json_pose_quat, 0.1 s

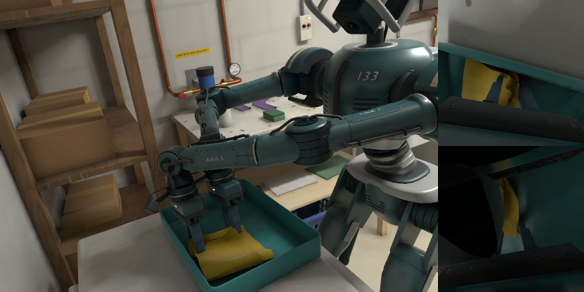R 459 -44 882, 0 24 -97, -1 -97 -24, 34. L 562 -40 879, 1 23 -97, -1 -97 -23, 34. Base. Camera 747 604 1390, -37 -85 -38, -88 45 -14
{"right": {"position": [0.459, -0.044, 0.882], "rotation": [0.121, -0.993, 0.006, 0.000], "gripper": 0.034}, "left": {"position": [0.562, -0.040, 0.879], "rotation": [0.117, -0.993, 0.004, -0.004], "gripper": 0.034}, "base": [0.000, 0.000, 0.000]}

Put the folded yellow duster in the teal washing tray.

{"right": {"position": [0.459, -0.058, 0.888], "rotation": [0.093, -0.996, 0.006, -0.001], "gripper": 0.036}, "left": {"position": [0.561, -0.054, 0.885], "rotation": [0.088, -0.996, 0.004, -0.004], "gripper": 0.035}}
